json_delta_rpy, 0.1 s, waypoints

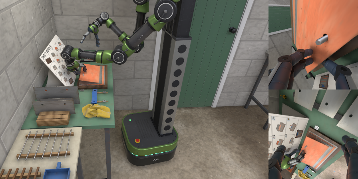R 469 -320 989, 31 24 -92, -86 -33 -38, 126, tips 0 -75 145, 12 74 146, -12 74 147. L 544 -107 857, -59 -48 -65, 70 10 -71, 5, tips 0 14 147, 12 -9 145, -12 -6 145. Base. Camera 536 1246 1583, -23 -80 -56, -97 25 5

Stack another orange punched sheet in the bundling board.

{"right": {"position": {"x": -0.6, "y": 1.0, "z": 0.3}, "rotation": {"roll": 0.1, "pitch": 0.4, "yaw": 0.0}, "thumb": {"thumb_x": 0.0, "thumb_y": -0.6, "thumb_z": -0.1}, "index": {"index_x": 0.0, "index_y": -0.2, "index_z": 0.0}, "middle": {"middle_x": 0.0, "middle_y": 0.4, "middle_z": -0.6}}, "left": {"position": {"x": 11.4, "y": 1.1, "z": 3.8}, "rotation": {"roll": -0.6, "pitch": -4.8, "yaw": 0.1}, "grip": 0.15, "thumb": {"thumb_x": 0.0, "thumb_y": 7.5, "thumb_z": -0.9}, "index": {"index_x": 0.0, "index_y": -11.5, "index_z": 1.0}, "middle": {"middle_x": 0.0, "middle_y": -12.1, "middle_z": 1.0}}, "base": {"forward": -0.2, "left": 0.2, "turn_left": 0.0}}
